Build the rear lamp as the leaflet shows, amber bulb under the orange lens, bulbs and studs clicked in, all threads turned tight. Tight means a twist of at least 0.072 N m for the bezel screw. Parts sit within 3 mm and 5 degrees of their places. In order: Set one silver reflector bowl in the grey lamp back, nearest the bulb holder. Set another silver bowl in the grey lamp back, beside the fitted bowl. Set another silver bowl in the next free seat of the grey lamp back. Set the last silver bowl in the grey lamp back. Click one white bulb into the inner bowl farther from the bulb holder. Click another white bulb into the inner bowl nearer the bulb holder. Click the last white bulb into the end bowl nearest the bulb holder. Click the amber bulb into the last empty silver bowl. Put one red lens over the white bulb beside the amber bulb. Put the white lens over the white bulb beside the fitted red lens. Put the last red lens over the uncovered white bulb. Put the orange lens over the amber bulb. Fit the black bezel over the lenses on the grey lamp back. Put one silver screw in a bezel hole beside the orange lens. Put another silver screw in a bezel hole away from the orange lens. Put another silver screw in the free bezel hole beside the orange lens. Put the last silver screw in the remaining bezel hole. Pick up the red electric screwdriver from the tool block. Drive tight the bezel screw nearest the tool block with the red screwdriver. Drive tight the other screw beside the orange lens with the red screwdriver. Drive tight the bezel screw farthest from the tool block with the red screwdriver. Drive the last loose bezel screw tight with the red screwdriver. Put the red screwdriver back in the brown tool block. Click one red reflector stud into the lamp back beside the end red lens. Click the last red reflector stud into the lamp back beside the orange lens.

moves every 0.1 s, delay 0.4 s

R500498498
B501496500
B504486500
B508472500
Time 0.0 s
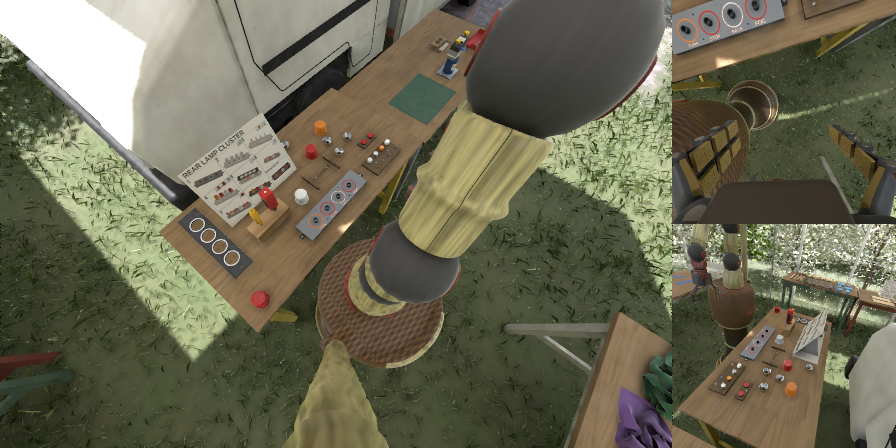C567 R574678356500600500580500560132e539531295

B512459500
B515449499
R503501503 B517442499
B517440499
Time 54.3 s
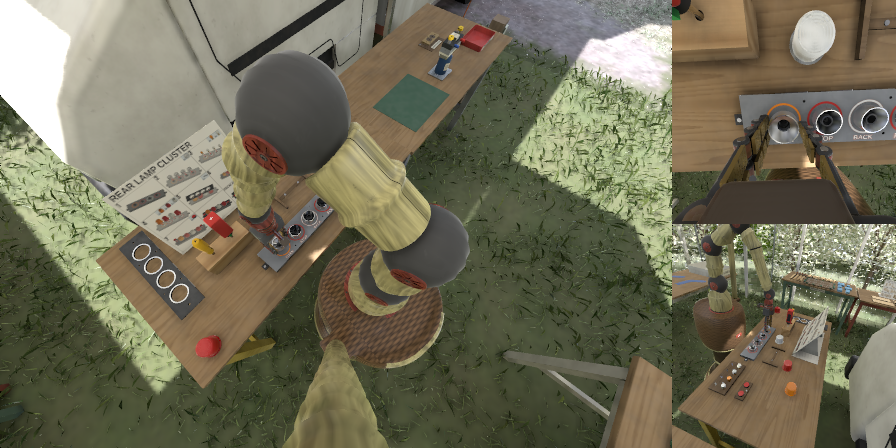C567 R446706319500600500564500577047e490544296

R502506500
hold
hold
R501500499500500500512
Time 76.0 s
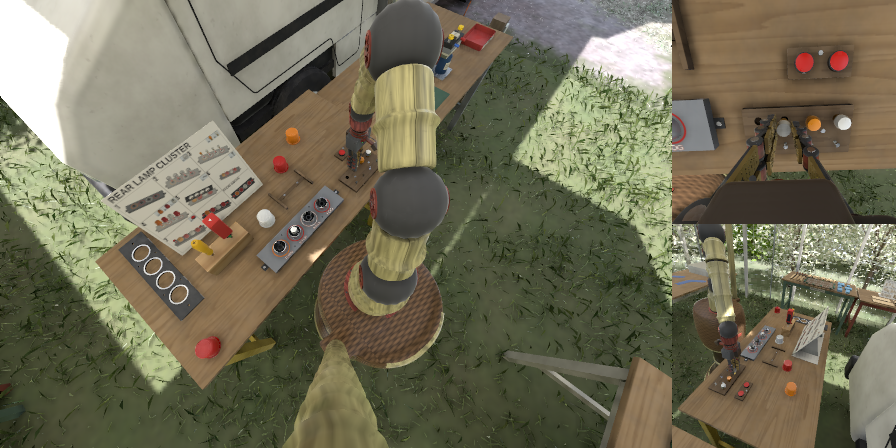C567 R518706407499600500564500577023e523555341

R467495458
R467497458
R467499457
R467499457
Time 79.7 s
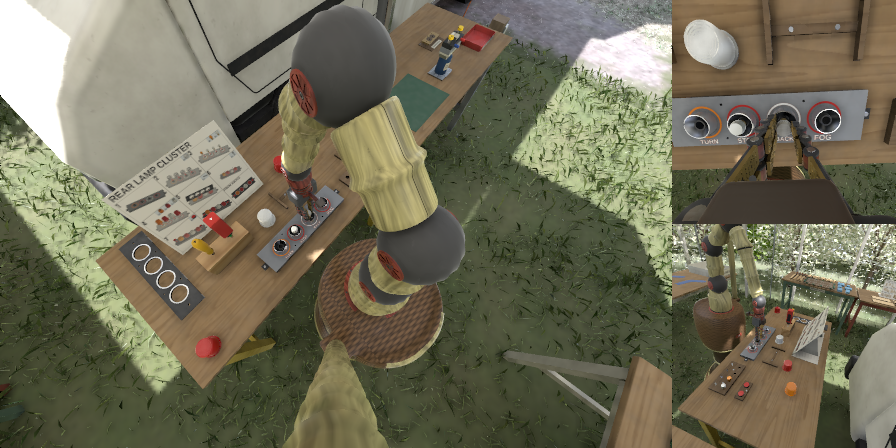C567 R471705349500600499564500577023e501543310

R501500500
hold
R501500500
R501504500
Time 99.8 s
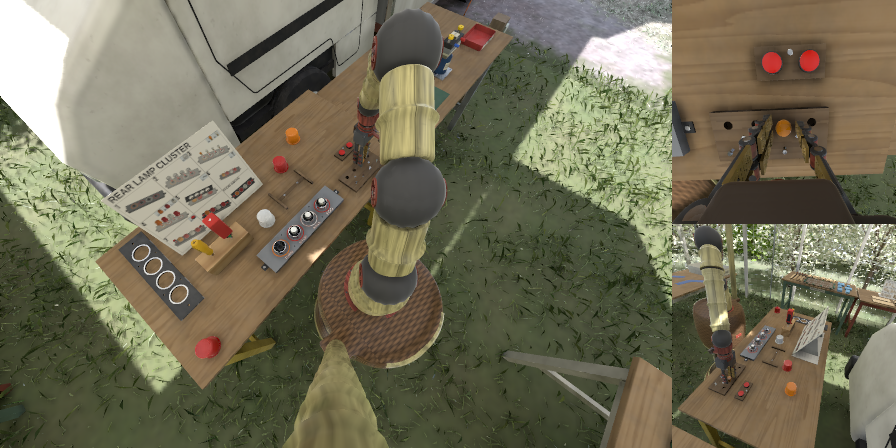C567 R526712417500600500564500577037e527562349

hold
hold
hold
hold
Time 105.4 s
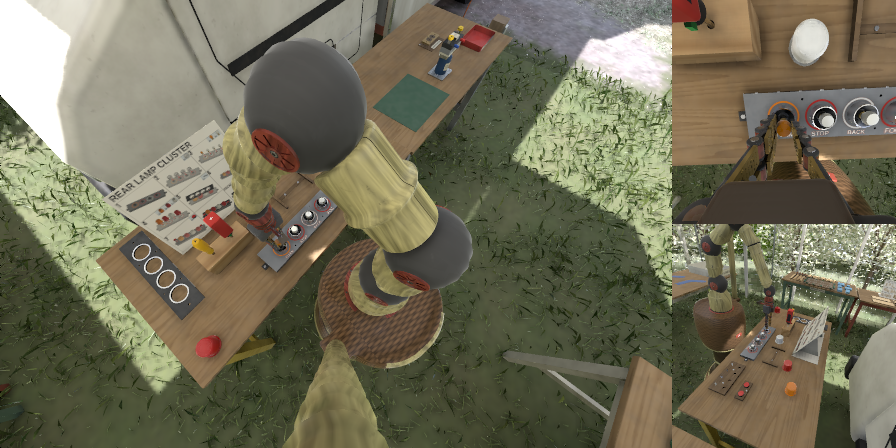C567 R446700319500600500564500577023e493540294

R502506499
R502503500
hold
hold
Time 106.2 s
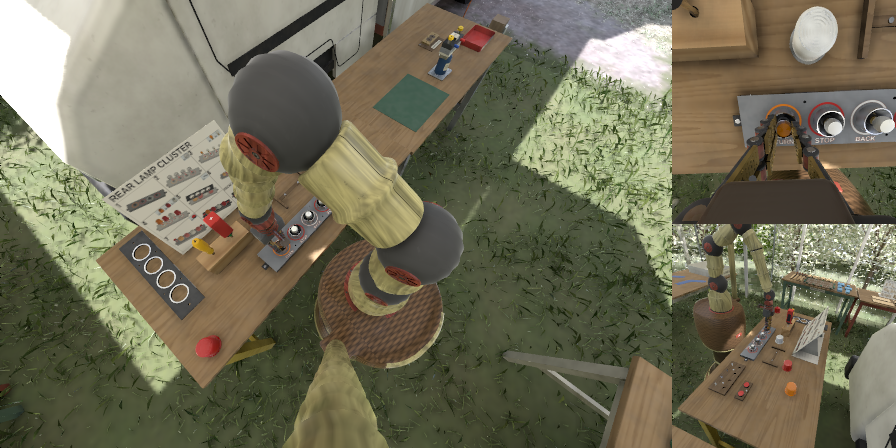C567 R446708319500600500564500577023e487544297

R502512500
R502513500
R502512500
R502508500
R502503500
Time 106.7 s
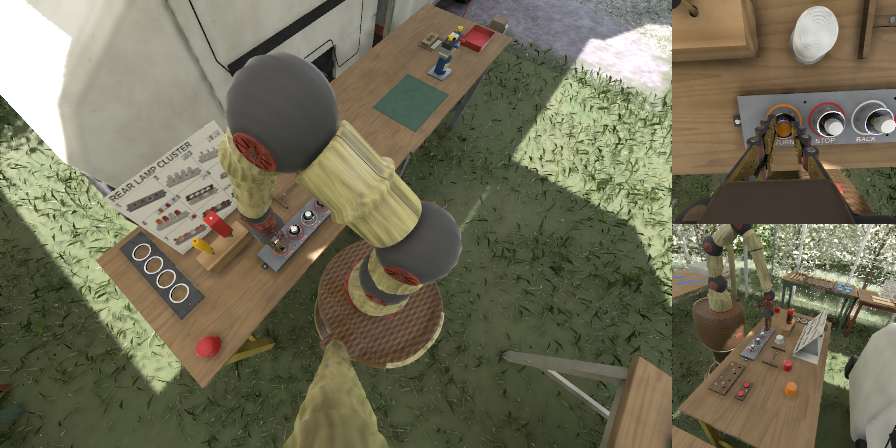C567 R445708319500600500564500577023e486545298

R502499500
R502497500
R502496500
hold
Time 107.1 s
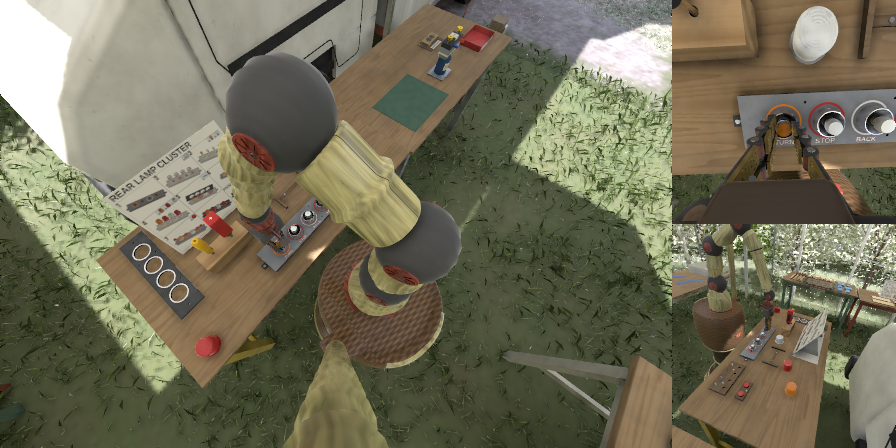C567 R445708319500600500564500577023e485545298

hold
R502496500500500500511
hold
hold
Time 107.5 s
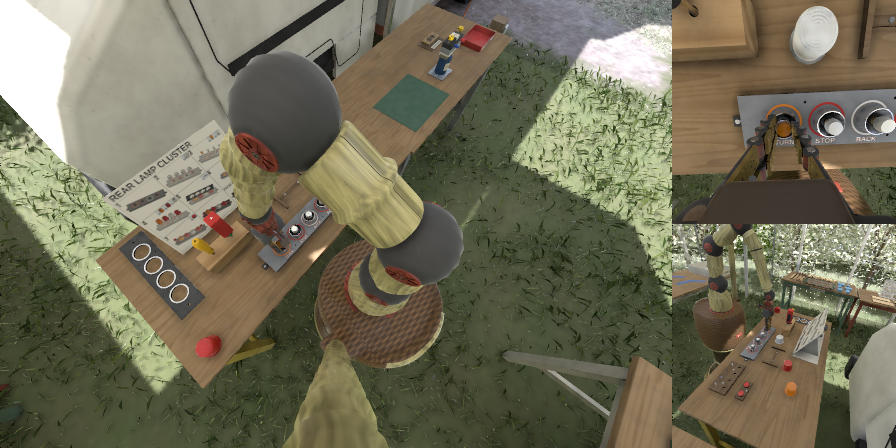C567 R446708319500600500564500577023e488544297

hold
R501498500
hold
hold
hold
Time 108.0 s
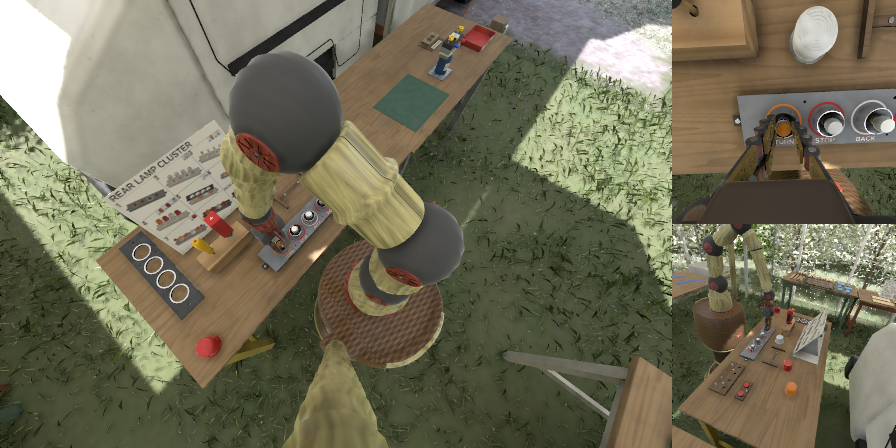C567 R447707319500600500564500577028e488544297

hold
R501487499
R500476497
R494472488
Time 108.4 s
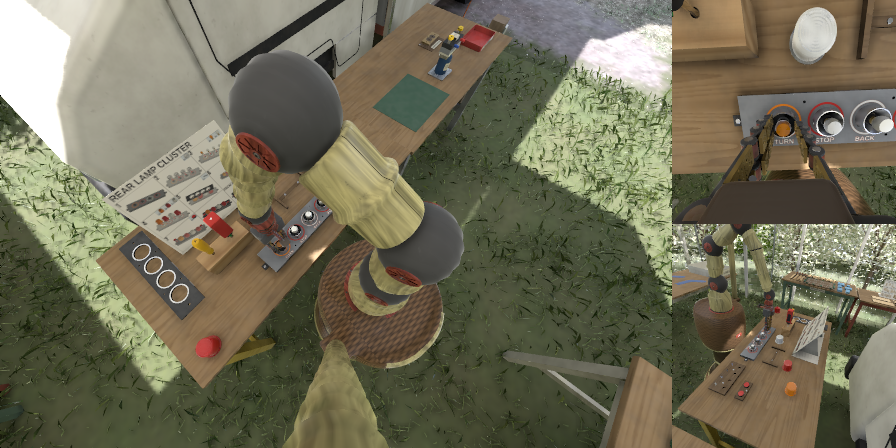C567 R446707319500600500564500577034e488544297

R488476475500500500540
R479483463
R475489456
R473494453
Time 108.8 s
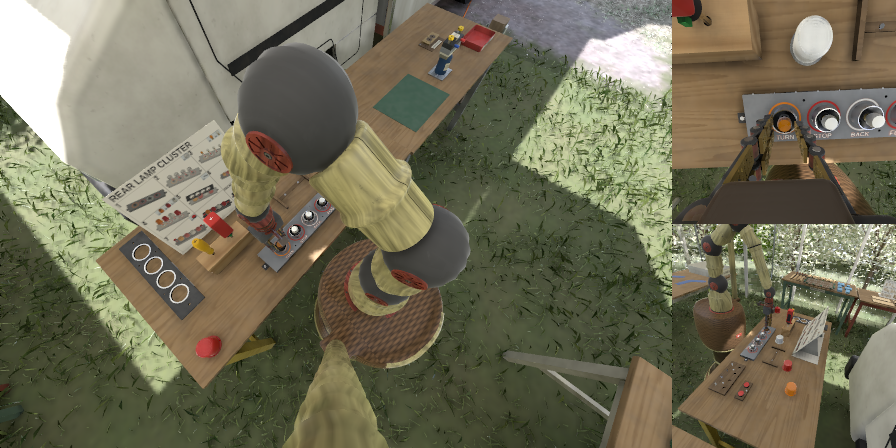C567 R446701318500600500564500577034e491542294

R473496452
R473498451
R473499451
R474499451
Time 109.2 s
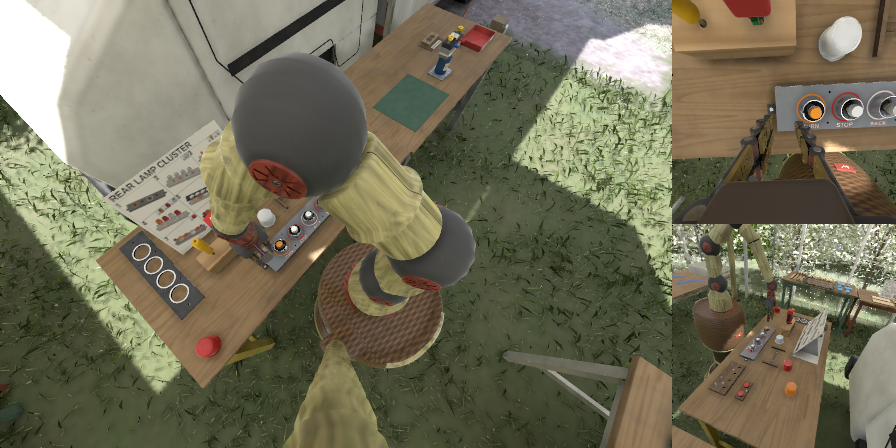C567 R436695302500600501564499577037e492539287

R473499451
R472499451
R473499451
R473499451
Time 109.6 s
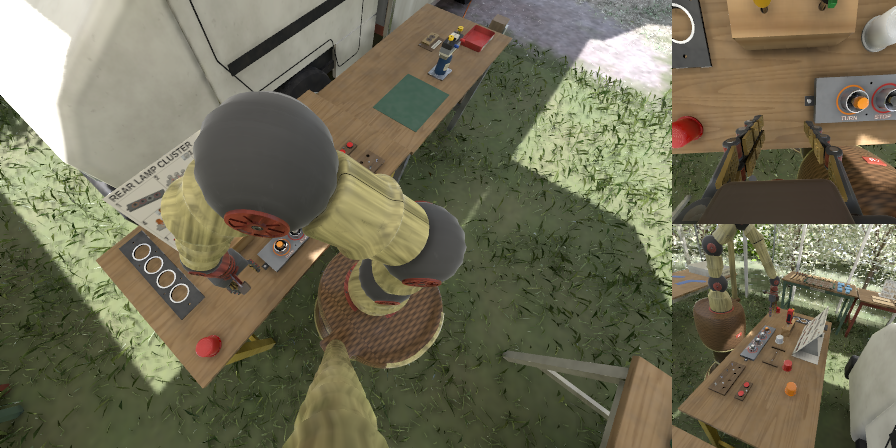C567 R425695282500600501564499577069e487540279

R473499451
R472500451
R473501452
R475504456
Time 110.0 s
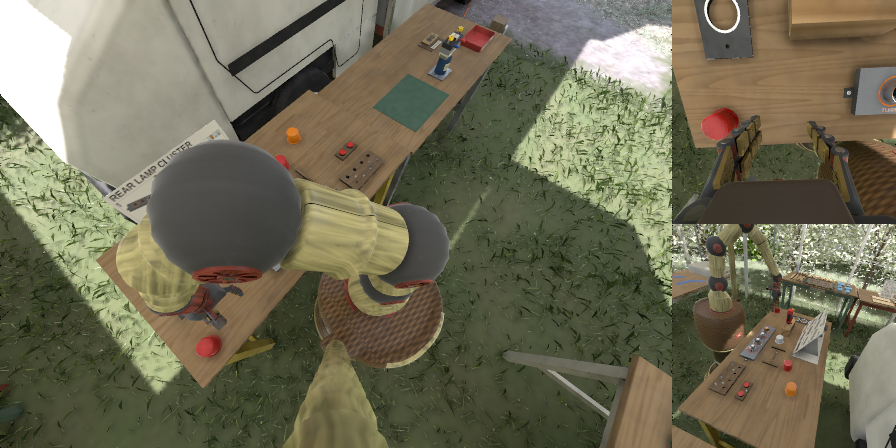C567 R414695262500600501564499577074e479543271

R479506463
R487508476
R494509487
R499508496
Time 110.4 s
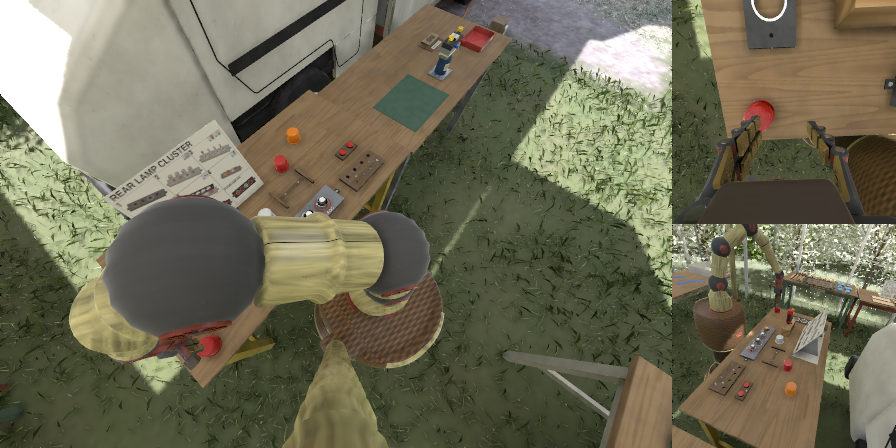C567 R402695242500600501564499577074e472548261

R501505499
R501501500
Re492502496
R501499500
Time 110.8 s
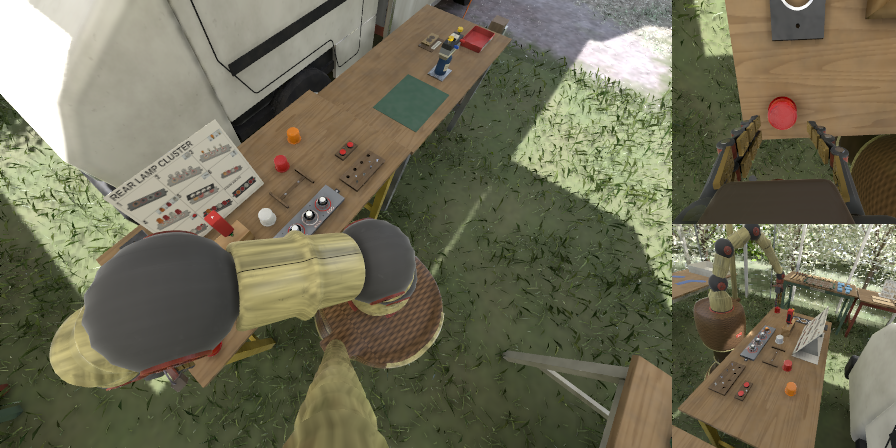C567 R397699233500600500564500577074e466553256

hold
R501500500
R499507502501500500500
R496515503
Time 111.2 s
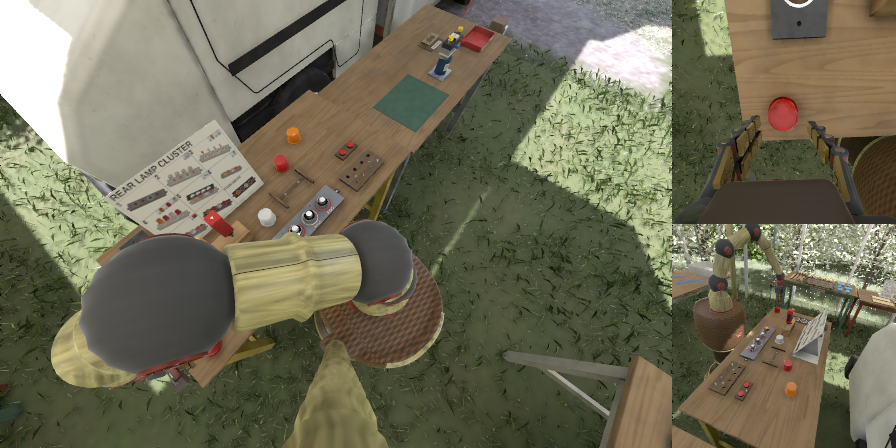C567 R397701233500600500564500577074e465554255

R497520502
R499519501
R501515500
R502510500
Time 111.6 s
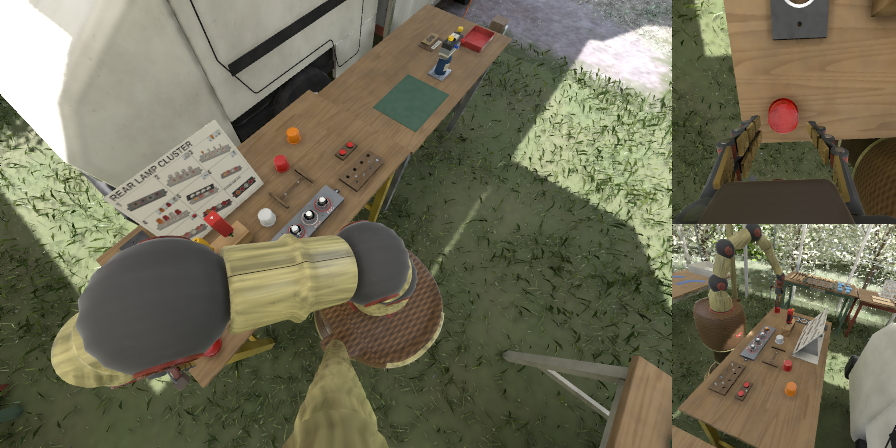C567 R396703234500600500564500577074e463554255

R502504500
hold
hold
R501499500500500500478
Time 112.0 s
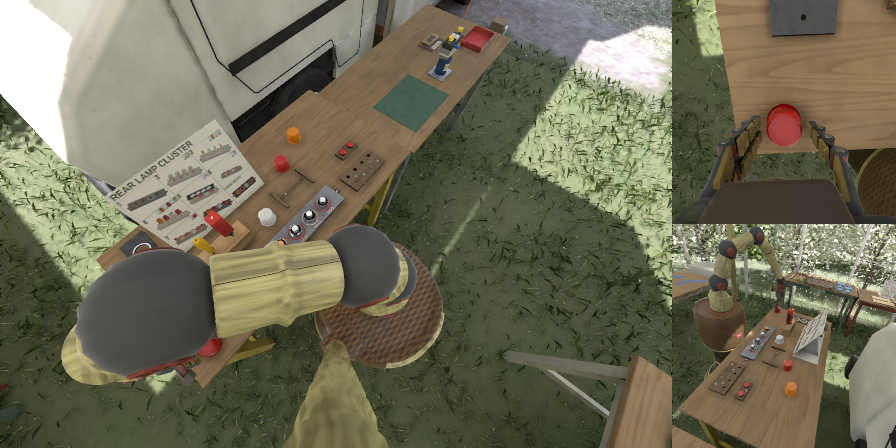C567 R395711234500600501564499577074e459559254

hold
hold
hold
hold
hold
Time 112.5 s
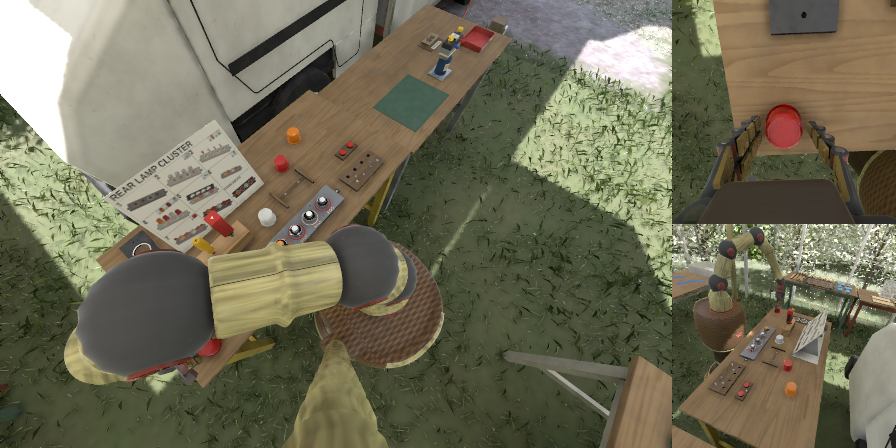C567 R395712234500600501564499577074e458560254

hold
hold
hold
hold
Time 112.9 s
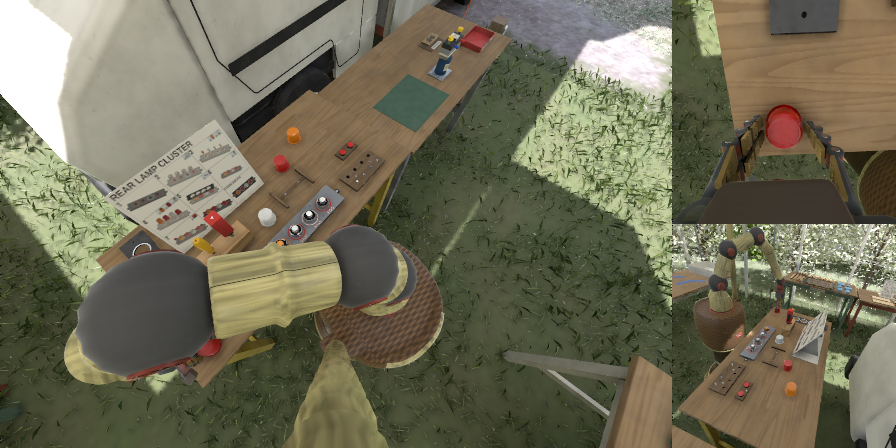C567 R395712234500600501564499577063e458560254

R502485500
R502472501
R505457507
R512454515
R518457526
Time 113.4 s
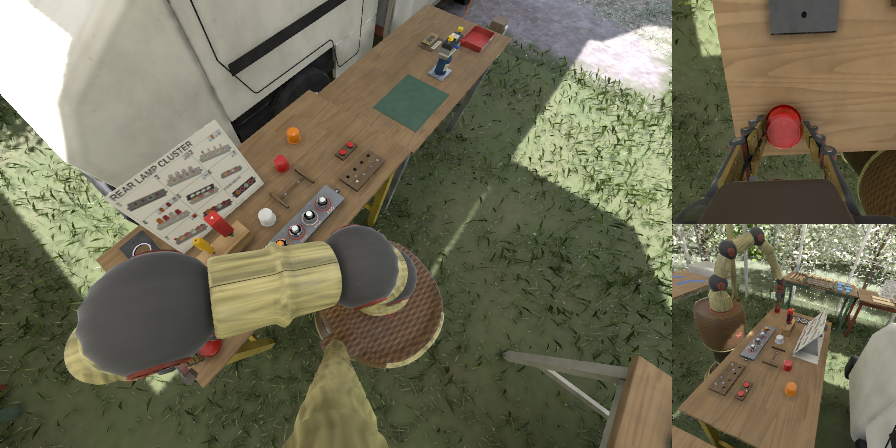C567 R395712234500600501564499577055e458560254

R525467536
R529478543
R531487546
R532495547
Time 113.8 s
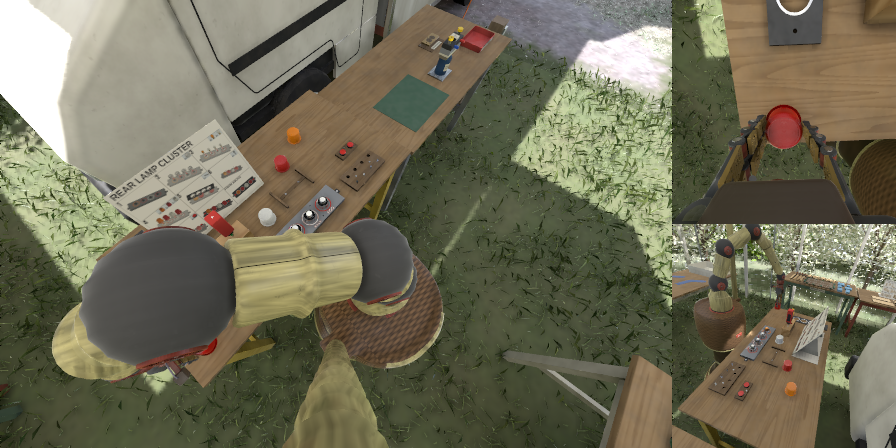C567 R397697237500600500564500577055e467551258

R532498547
R532499548
R532499548
R532499548
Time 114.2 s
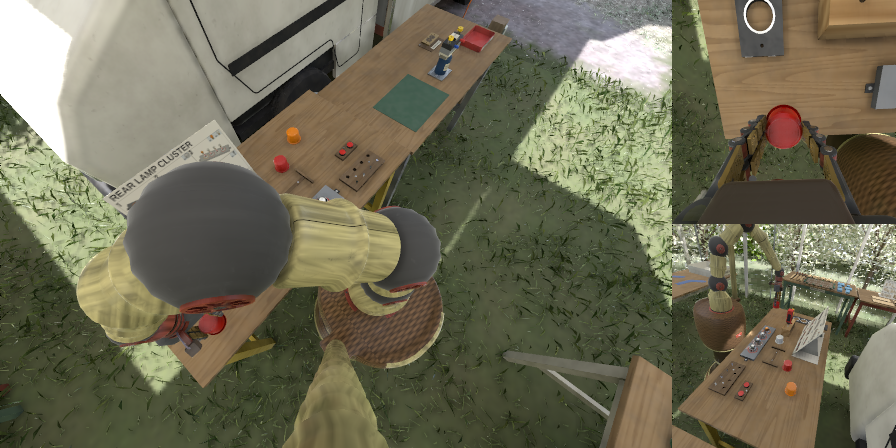C567 R407688254500600500564501577055e479542267

R532499548
R532499548
R532499548
R533499547
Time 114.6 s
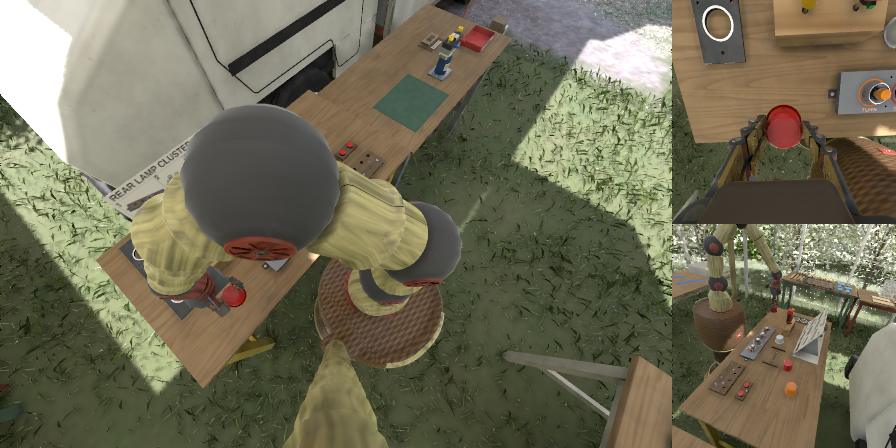C567 R420687273500600500564501577055e488538275

R533499547
R532499548
R532499548
R532500548501500499500
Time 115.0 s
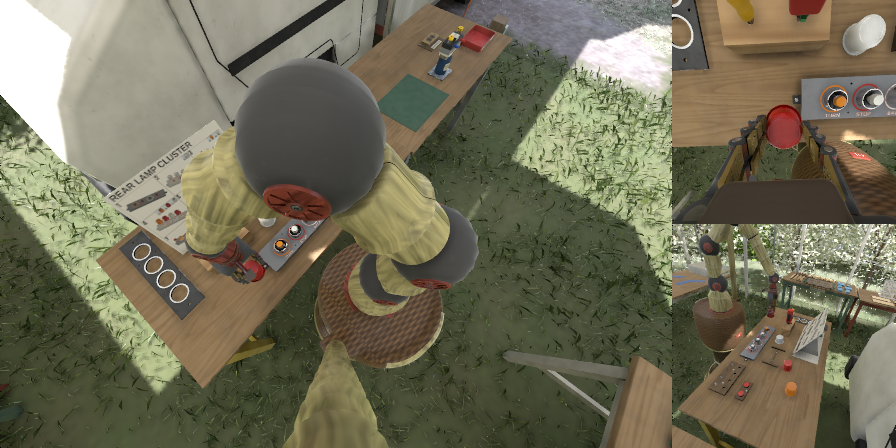C567 R432687293499600500564501577055e496535281

R531501547
R529503544e501501518
R525505538
R517508525
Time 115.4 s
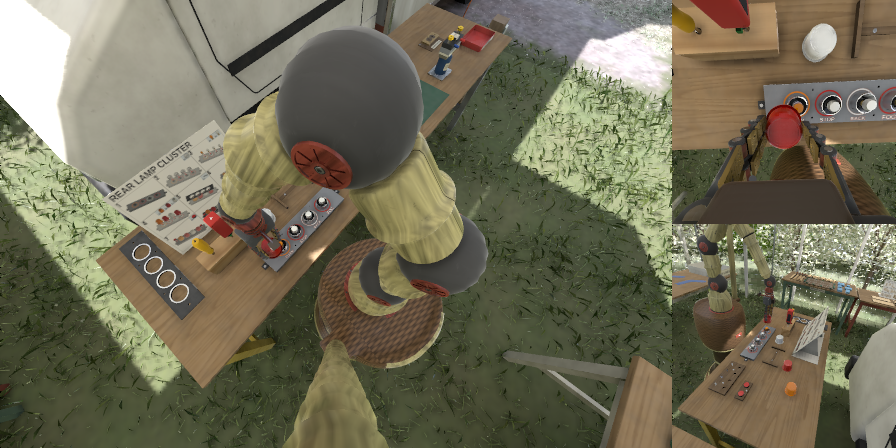C567 R445687313499600499564501577055e503534287

R510511513
R504509505501500500500
R502505501
hold
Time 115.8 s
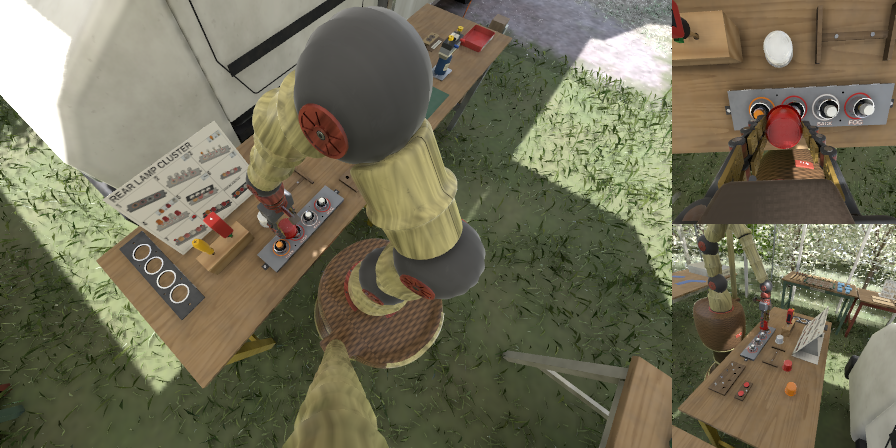C567 R456690330500600499564501577055e505535293

R502500500
hold
hold
hold
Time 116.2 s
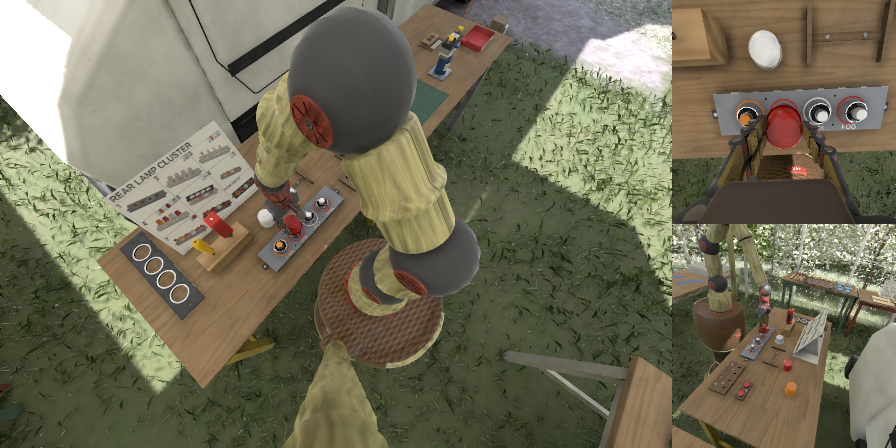C567 R459693334500600500564500577055e503537296

hold
hold
hold
hold
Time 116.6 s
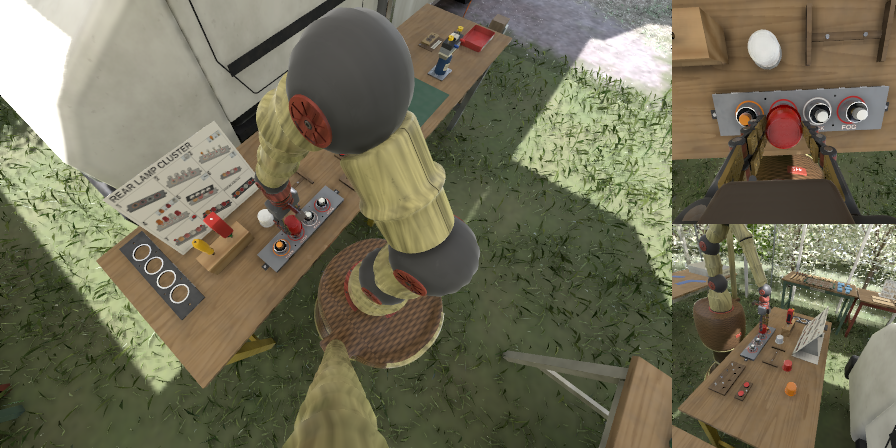C567 R459694334500600500564500577055e502537297

R501508500
R501518500
R501522500
R501520500
R502518499
R502515499
R502511499
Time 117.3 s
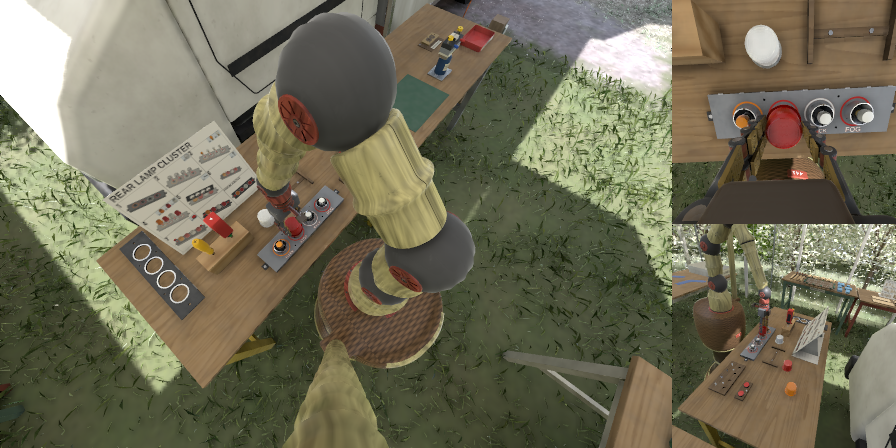C567 R459699334500600500564500577055e499539299

R501507500
R501503500
R501500500
hold
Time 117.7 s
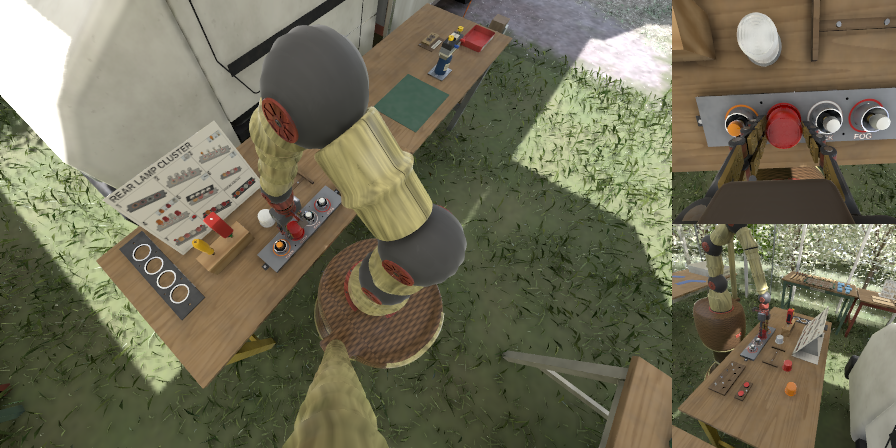C567 R459707334500600500564500577055e494543304

hold
R502500500500500500511
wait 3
R501499500
hold
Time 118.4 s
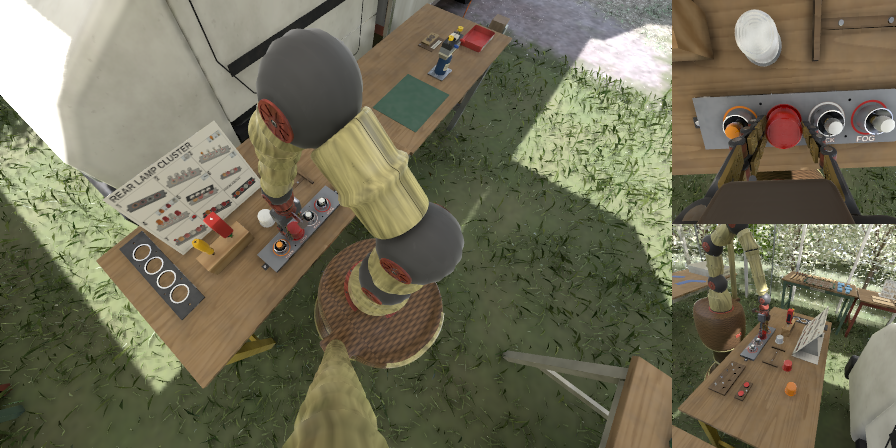C567 R459708334500600500564500577055e493544305

hold
hold
R501487500
R500476500
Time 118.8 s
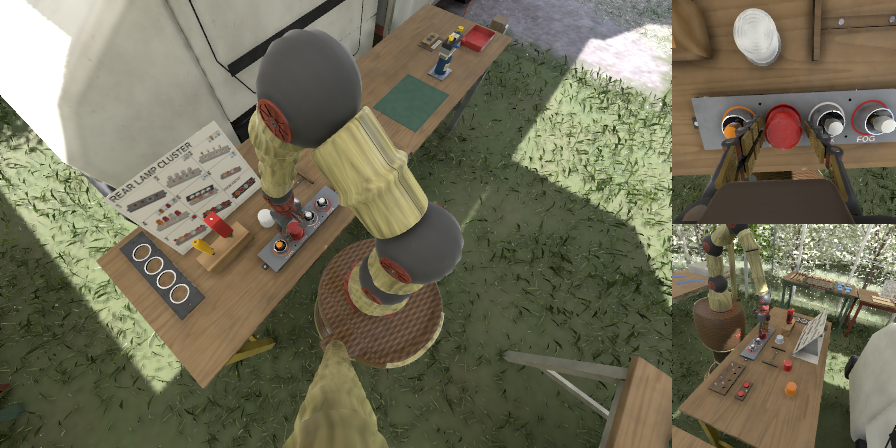C567 R459709334500600500564500577066e493545305

R495470503
R487472507500500500508
R472480514
R460488519
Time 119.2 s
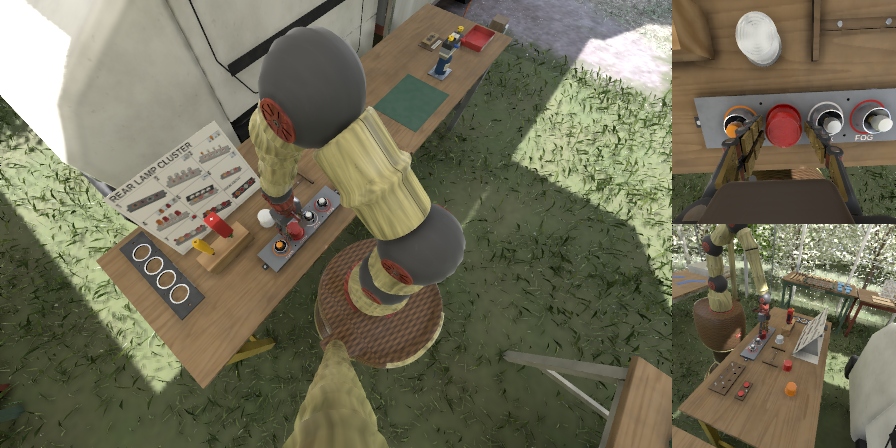C567 R459706334500600500564500577066e494544304

R454495522
R454498522
R461503519
R470506515
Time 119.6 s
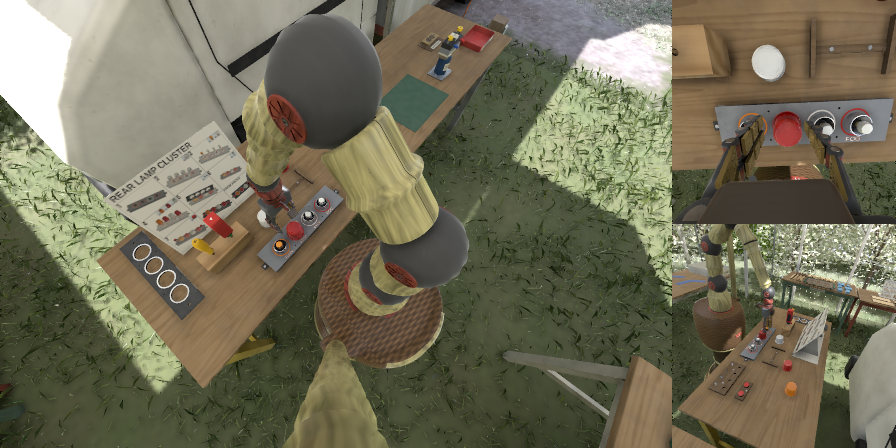C567 R450696338500600501564500577067e496540301

R482508509
R492509504
R499507501
R502505499
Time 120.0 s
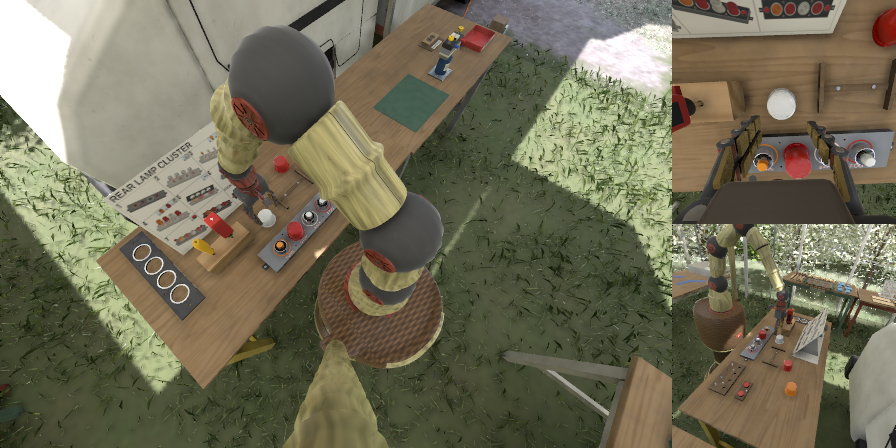C567 R432697346501600500564499577074e486545306

hold
hold
hold
R502508501
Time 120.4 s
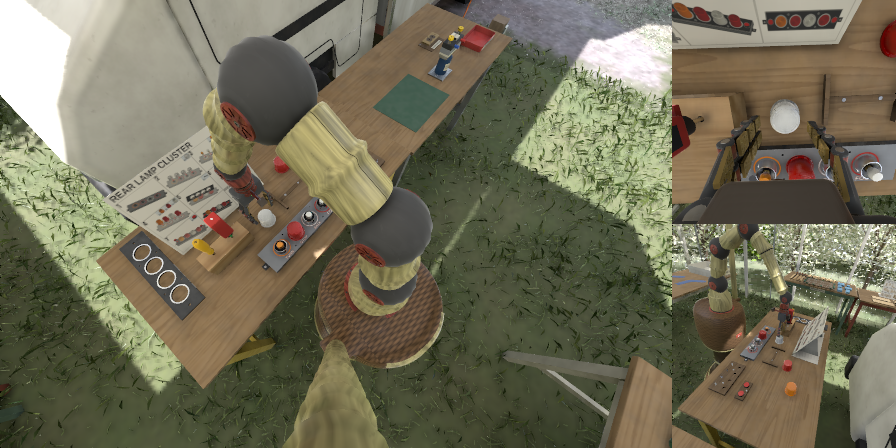C567 R428701348500600500564500577074e481549309

R502518502
R502522502
R501518501
R501513500
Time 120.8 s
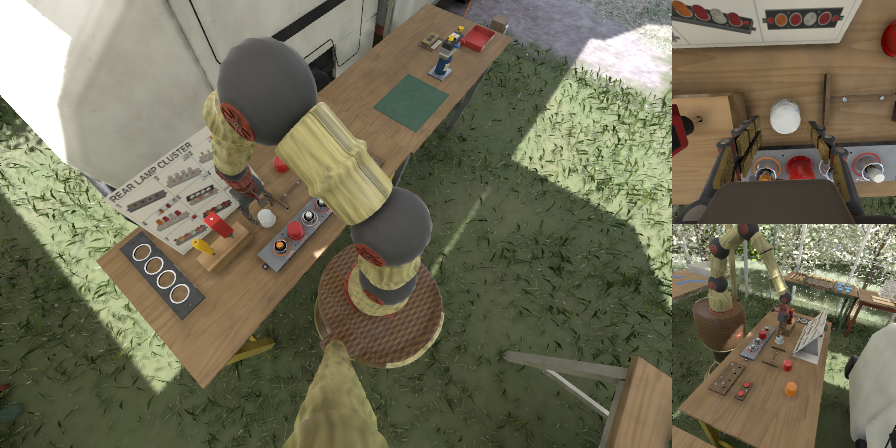C567 R428701348500600500564500577074e481549310

R502509499
R502504499
hold
hold
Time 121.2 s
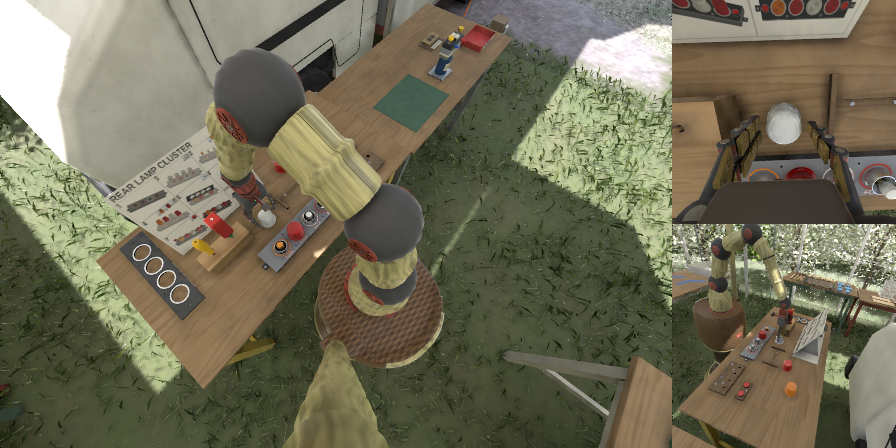C567 R429710349500600500564500577074e477554313

R501498500500500500478
hold
hold
hold
hold
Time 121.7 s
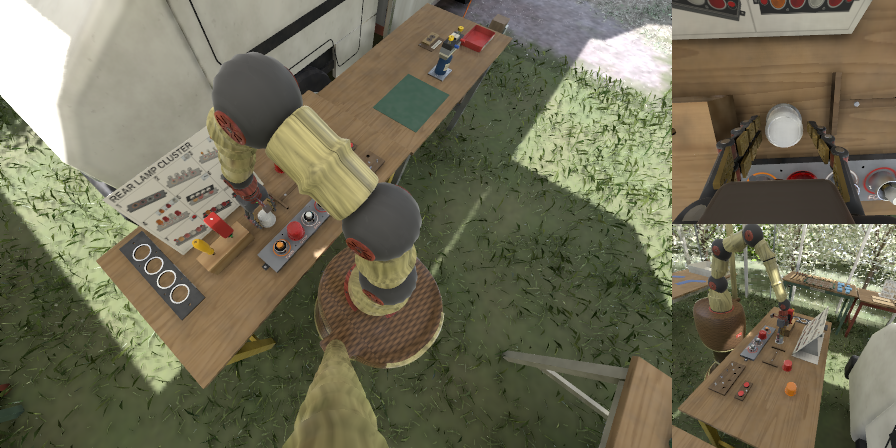C567 R429712349500600500564500577074e475555314

hold
hold
hold
hold
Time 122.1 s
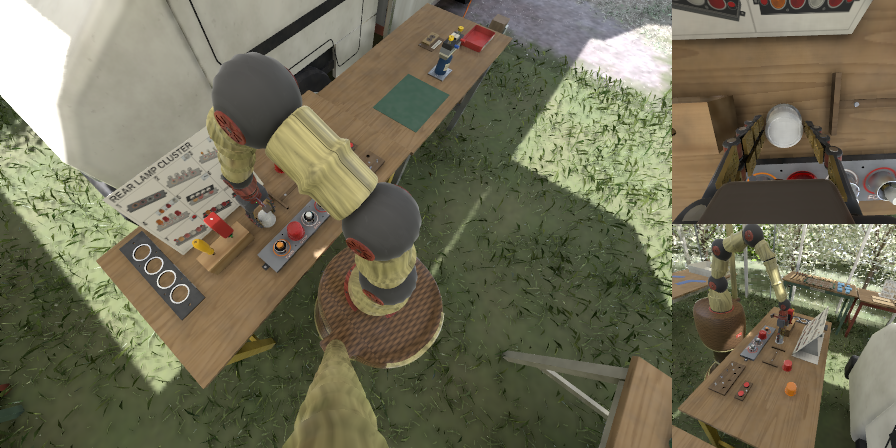C567 R429712349500600500564500577060e475555314

hold
R502488500
R503476500
R510464500
R521460499
R533464500
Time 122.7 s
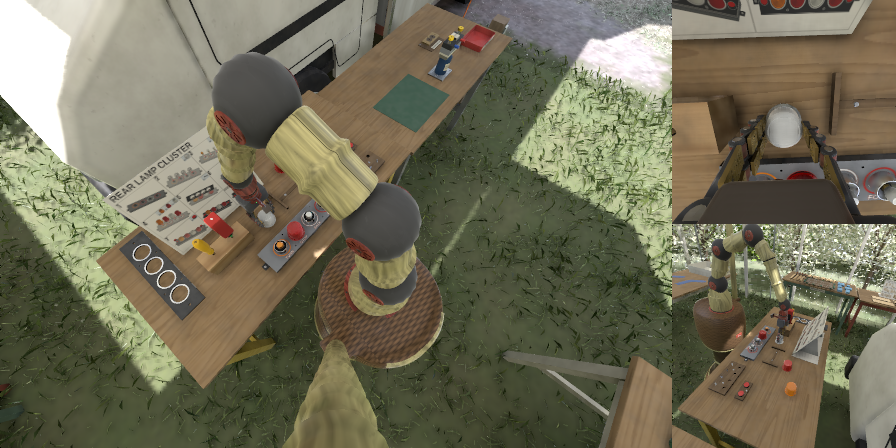C567 R429712348500600500564499577055e475555314

R542472501499500500500
R549481501
R551486501
R552490500
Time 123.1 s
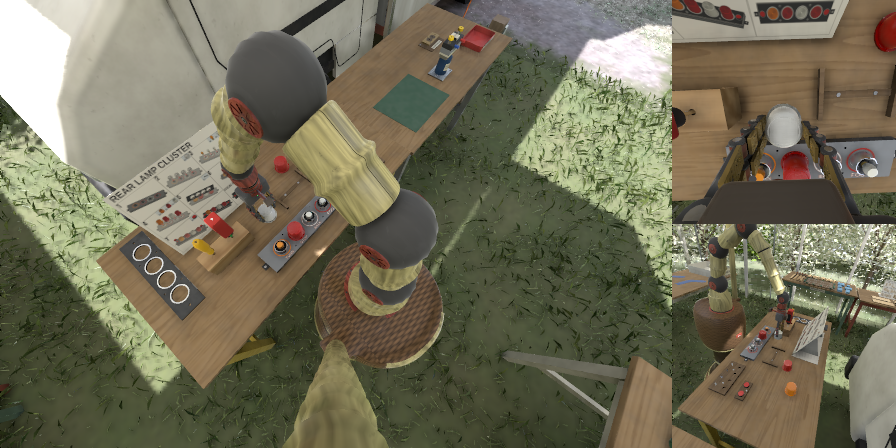C567 R434698348500600501564500577055e484547309

R550493500
R545497500
R537500500
R523505500
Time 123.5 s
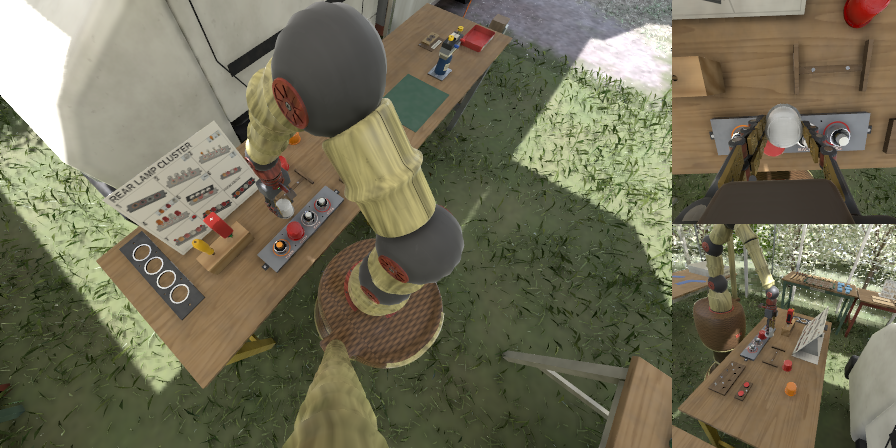C567 R453691349499600500564501577055e498539304

R511508500
R504508500
R502505500
hold
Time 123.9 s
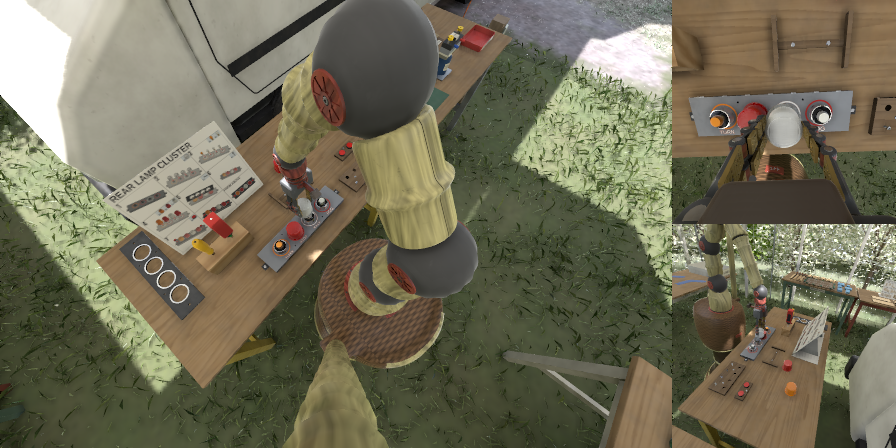C567 R470690349499600500564501577055e507536301

hold
hold
hold
hold
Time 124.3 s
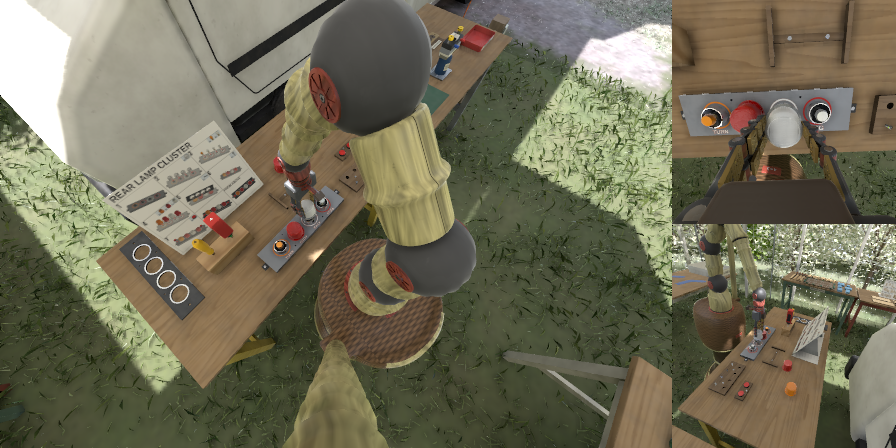C567 R472694349500600500564500577055e507537303

hold
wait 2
R502508499
R502518499
R502523499
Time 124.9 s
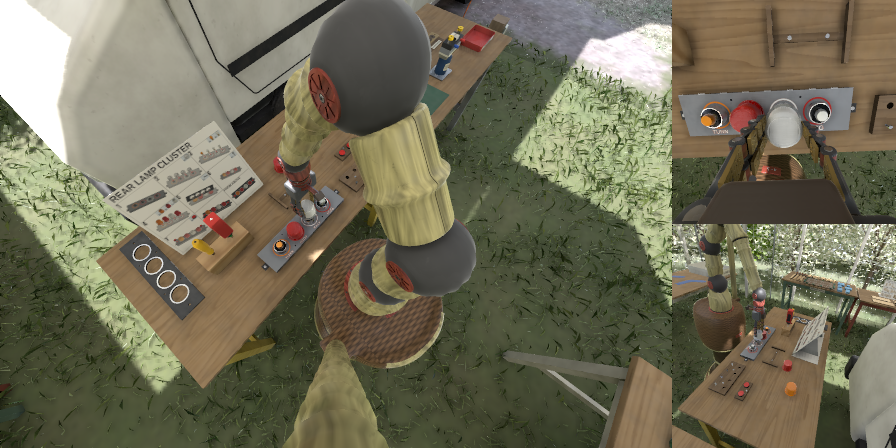C567 R472693349500600500564500577055e507537303

R501521500
R501518499
R502516499
R502511499
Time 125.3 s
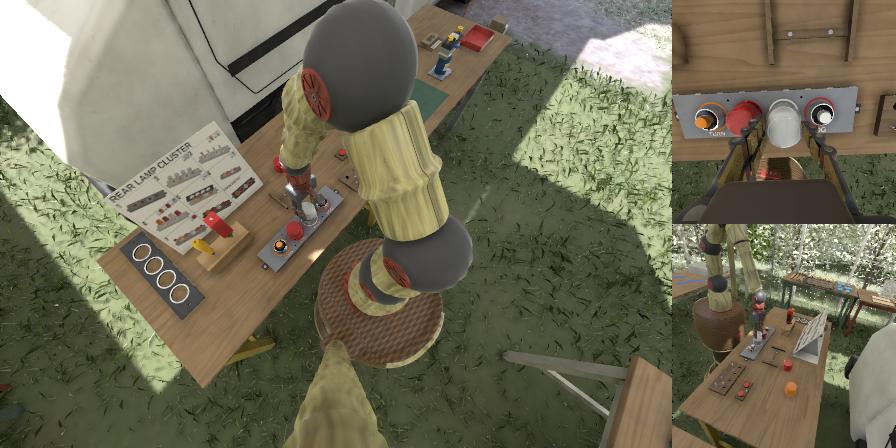C567 R472699349500600500564500577055e505539306

R501507500
R501503500
hold
hold
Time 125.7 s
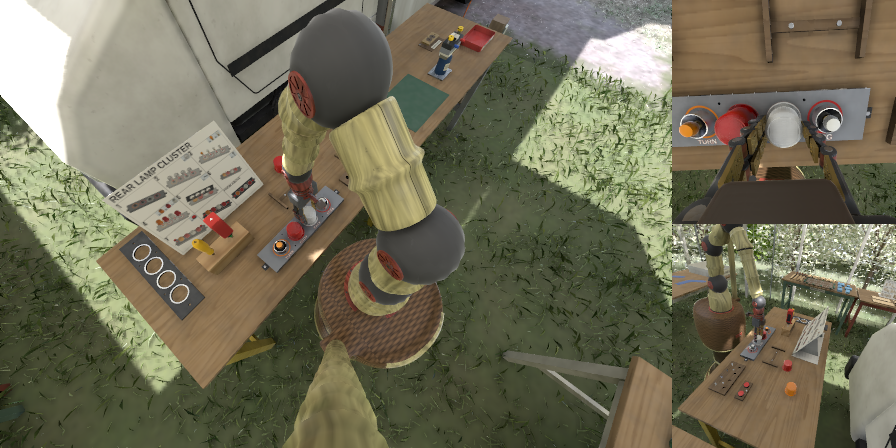C567 R472707349500600500564500577055e501544311

R501500500500500500511
hold
hold
hold
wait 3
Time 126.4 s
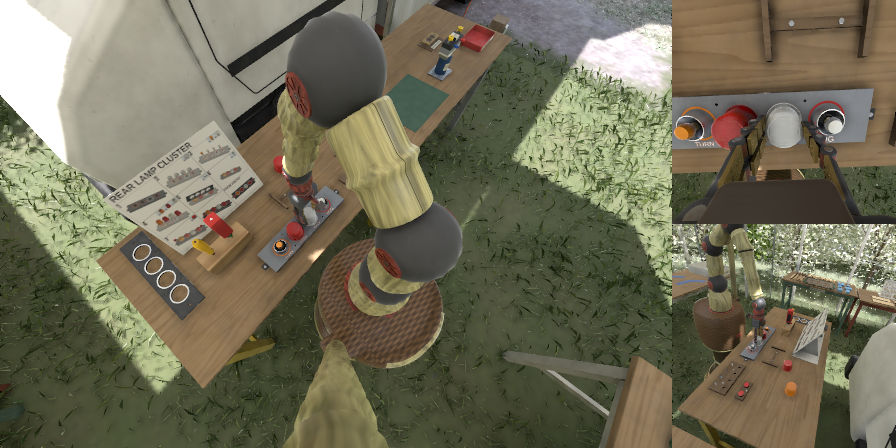C567 R472708349500600500564500577055e499545313

hold
hold
hold
R501487500
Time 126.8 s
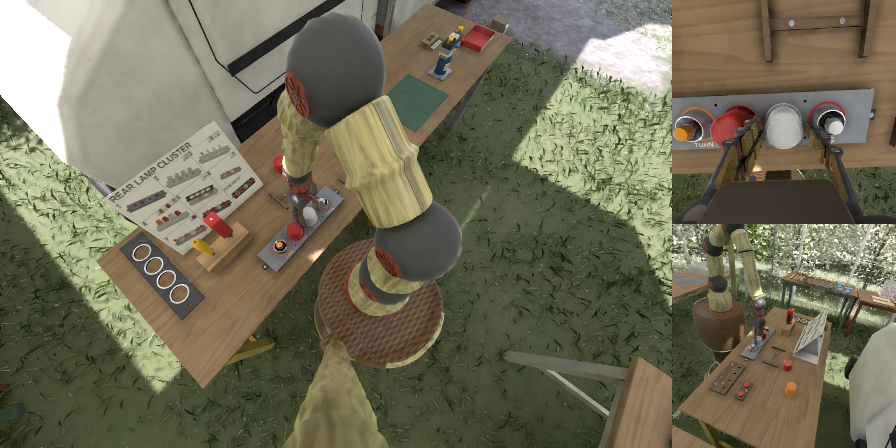C567 R472709349500600500564500577066e499545313

R501476501
R497471507
R493475516500500500508
R485482530500500500500
